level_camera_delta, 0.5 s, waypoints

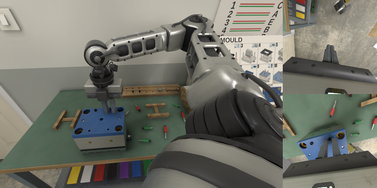R -118 306 315, 0 100 1, 100 0 3, 15. L -392 223 -123, -1 100 0, 16 1 -99, 0. Base. Head -54 36. Camera 445, 0 59 80, 100 0 0

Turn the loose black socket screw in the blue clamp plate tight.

R493500522499479500500 L500500500500500500505 B500500500
